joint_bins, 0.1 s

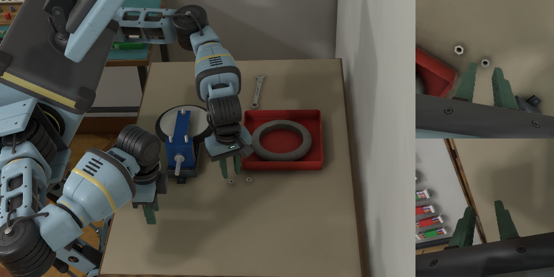R joints 138 79 -91 134 -77 99 -123, 359 -339 168, 0 0 -100, 1 100 0, 30. L joints 125 -3 -103 73 -83 79 10, 512 -79 45, 0 0 -100, -91 -42 0, 24. Torso joints 342. Base. Camera 679 -1379 1322, -12 74 -66, 99 9 -9

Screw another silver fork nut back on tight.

128 128 128 128 128 128 128 69 125 127 125 127 125 125 130 56 128 128 128 128
